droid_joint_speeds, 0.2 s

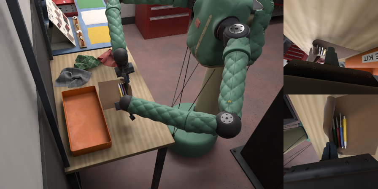R joints 91 22 -105 105 -82 76 -9, 645 67 940, -20 0 -98, 98 0 -20, 2. L joints 71 59 -90 105 111 -53 -57, 714 217 893, -6 -64 -77, 100 0 -7, 0. Torso joints 737. Base. Camera 967 1176 2011, -25 -65 -72, -95 31 5

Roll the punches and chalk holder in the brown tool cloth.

[0.00, 0.00, 0.00, 0.00, 0.00, 0.00, 0.00, 1.00, 0.00, -0.16, -0.01, -0.01, -0.06, 0.09, 0.18, 1.00, -0.002, 0.000, 0.000, 0.00]
